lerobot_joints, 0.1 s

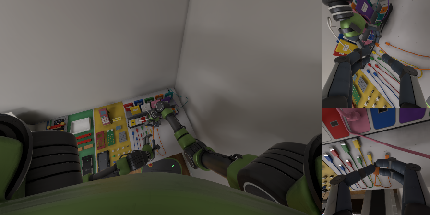R joints -31 11 74 45 -82 105, 402 83 62, -19 2 -98, 24 -97 -7, 3, tips 0 -10 129, 12 8 130, -12 12 131. L joints -61 -43 127 -5 -54 86, 278 78 159, 81 -4 -58, -50 -57 -65, 26, tips 0 22 146, 12 -21 147, -12 -21 147. Torso joints 816. Base. Head 3 62. Camera 96 5 953, 47 2 -88, 5 -100 0
{"right_j1.pos": -31.1, "right_j2.pos": 10.7, "right_j3.pos": 74.0, "right_j4.pos": 45.1, "right_j5.pos": -81.8, "right_j6.pos": 105.1, "right_grip.pos": 3, "right_thumb_x.pos": 0.0, "right_thumb_y.pos": -10.3, "right_thumb_z.pos": 128.8, "right_index_x.pos": 11.5, "right_index_y.pos": 8.2, "right_index_z.pos": 129.7, "right_middle_x.pos": -11.5, "right_middle_y.pos": 12.4, "right_middle_z.pos": 131.2, "left_j1.pos": -61.4, "left_j2.pos": -43.3, "left_j3.pos": 127.3, "left_j4.pos": -5.3, "left_j5.pos": -54.3, "left_j6.pos": 86.0, "left_grip.pos": 20, "left_thumb_x.pos": 0.0, "left_thumb_y.pos": 21.9, "left_thumb_z.pos": 145.6, "left_index_x.pos": 11.5, "left_index_y.pos": -20.8, "left_index_z.pos": 146.8, "left_middle_x.pos": -11.5, "left_middle_y.pos": -20.9, "left_middle_z.pos": 146.7, "t1.pos": 815.8, "forward.pos": 0.0, "left.pos": 0.0, "turn_left.pos": 0.0, "pan.pos": 2.8, "tilt.pos": 61.9}

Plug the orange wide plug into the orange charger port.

{"right_j1.pos": -29.3, "right_j2.pos": 11.7, "right_j3.pos": 73.2, "right_j4.pos": 50.9, "right_j5.pos": -87.2, "right_j6.pos": 114.3, "right_grip.pos": 0, "right_thumb_x.pos": 0.0, "right_thumb_y.pos": -8.3, "right_thumb_z.pos": 127.5, "right_index_x.pos": 11.5, "right_index_y.pos": 8.4, "right_index_z.pos": 129.4, "right_middle_x.pos": -11.5, "right_middle_y.pos": 8.9, "right_middle_z.pos": 129.4, "left_j1.pos": -61.5, "left_j2.pos": -43.3, "left_j3.pos": 127.3, "left_j4.pos": -5.3, "left_j5.pos": -54.3, "left_j6.pos": 86.1, "left_grip.pos": 21, "left_thumb_x.pos": 0.0, "left_thumb_y.pos": 22.1, "left_thumb_z.pos": 145.7, "left_index_x.pos": 11.5, "left_index_y.pos": -21.2, "left_index_z.pos": 146.9, "left_middle_x.pos": -11.5, "left_middle_y.pos": -21.3, "left_middle_z.pos": 146.9, "t1.pos": 815.8, "forward.pos": 0.0, "left.pos": 0.0, "turn_left.pos": 0.0, "pan.pos": 2.7, "tilt.pos": 61.8}
